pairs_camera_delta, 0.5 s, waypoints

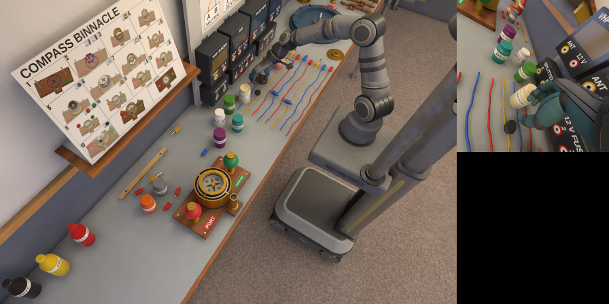R 136 -311 1337, -2 53 85, -97 18 -13, 27, tips 13 19 104, 20 59 105, 6 59 105. Base. Camera 1069, 1 -53 -85

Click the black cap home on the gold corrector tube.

position x=+5 y=+6 z=+55 rotation rx=+0.4 ry=+0.3 rz=+0.7 grip=-1 thumb thumb_x=+0 thumb_y=+0 thumb_z=+0 middle middle_x=+0 middle_y=+0 middle_z=+0
